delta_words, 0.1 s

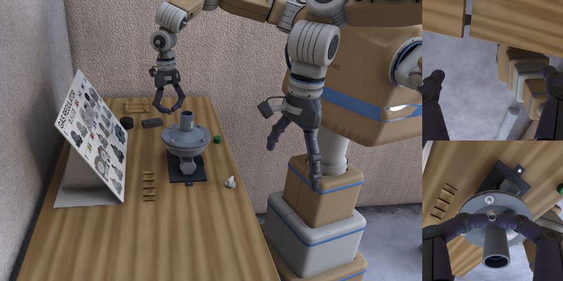R -104 540 1122, 10 99 -9, 73 -1 68, 7, tips 0 -13 130, 0 11 130. L 178 393 616, 0 100 0, -40 0 91, 126, tips 0 75 146, 0 -74 147. Base. Camera 714, 3 49 87, 100 -5 0

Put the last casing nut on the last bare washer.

R right 1 down 18 near 10 ccw 3 close 7t500502499i500497499 L right 0 B500500500
